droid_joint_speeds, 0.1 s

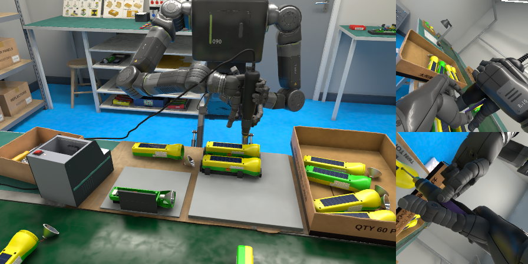R joints 50 24 -59 104 -89 29 52, 465 123 980, 71 70 -7, -70 71 -10, 15, tips 122 3 35, 20 37 83, 5 31 82, -14 38 82, -28 34 81. L joints 9 13 -59 117 106 87 -19, 417 75 903, 97 -24 -5, -24 -97 1, 28, tips 15 -15 124, 15 -71 126, 6 -43 74, -9 -40 66, -21 -39 59. Torso joints 270. Camera 1252 2 1322, -86 -9 -50, -10 99 1

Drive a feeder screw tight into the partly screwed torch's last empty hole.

[-0.02, 0.00, 0.00, -0.03, 0.04, 0.00, -0.06, 0.83, -0.001, -0.004, -0.045, 0.000, 0.000, 0.000, 0.000, 0.000, 0.000, 0.000, 0.000, 0.000, 0.000, 0.000, 0.000, 0.00, 0.00, 0.00, -0.02, 0.00, -0.01, 0.02, 0.77, 0.004, -0.073, -0.010, 0.005, 0.035, -0.013, 0.000, 0.000, 0.000, 0.000, 0.000, 0.000, 0.000, 0.000, 0.000, 0.000]
